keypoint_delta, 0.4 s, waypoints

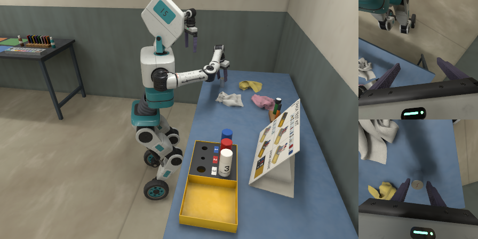R 323 817 1734, 20 96 19, -69 0 72, 56. L 81 630 1903, 0 100 0, -42 0 91, 128. Base. Camera 888, -1 57 82, 100 1 0

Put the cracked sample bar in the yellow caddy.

R502512502504499497498500503 L500500500 B500500500
